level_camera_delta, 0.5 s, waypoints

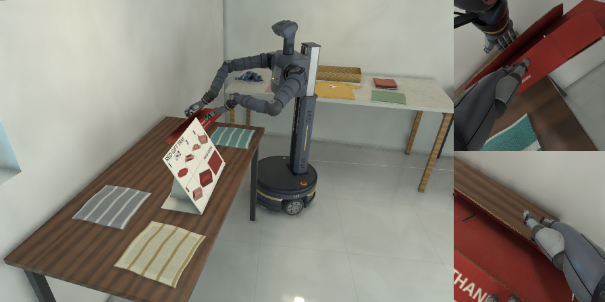R -238 890 1988, -16 96 -22, -98 -13 17, 0, tips 64 96 80, 23 80 104, 5 84 112, -13 79 106, -31 69 91. L -59 895 1942, -7 100 2, 93 8 -35, 29, tips 56 -104 74, 26 -141 100, 4 -155 100, -18 -144 97, -40 -121 88. Base. Camera 1703, -1 50 87, 100 1 0

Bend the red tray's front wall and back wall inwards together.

R509510495500500500500t499500499i501500500m500500500r500499500l499498500 L498502500500500499499t500500501i501498497m500502502r500500500l499498497 B500500500
